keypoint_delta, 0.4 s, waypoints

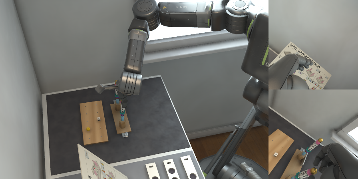R -47 932 865, 0 100 0, -17 0 99, 12, tips 17 28 107, 18 66 108, 7 44 74, -10 41 66, -21 39 60. L 225 702 391, -64 17 75, 76 -1 65, 96, tips 15 12 123, 21 -106 124, 4 -106 125, -13 -107 122, -28 -104 102. Base. Camera 1088, 0 71 71, 100 0 0

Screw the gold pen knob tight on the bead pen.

R498501501518499517483499485t500500500i500500500m500500500r500500500l500500500 L500500500500500501500500501
